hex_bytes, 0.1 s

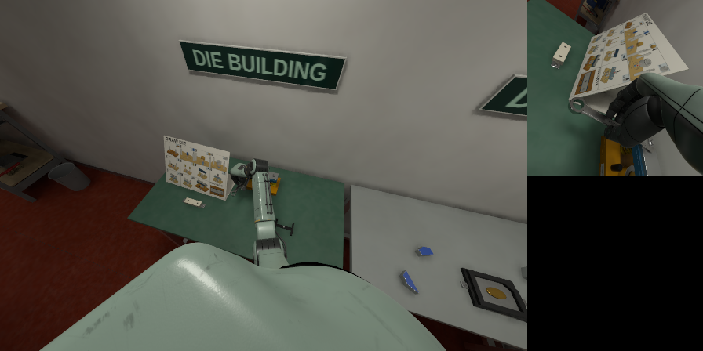R -127 793 567, 0 100 9, -79 -5 61, 12, tips 19 37 149, 31 67 149, 8 70 149, -13 52 68. Base. Head 47 52. Camera 918, 0 79 61, 100 0 0

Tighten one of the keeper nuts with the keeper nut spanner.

80980B8057FF7FE80FFFF800800800800800800800800800800800800800800800800800
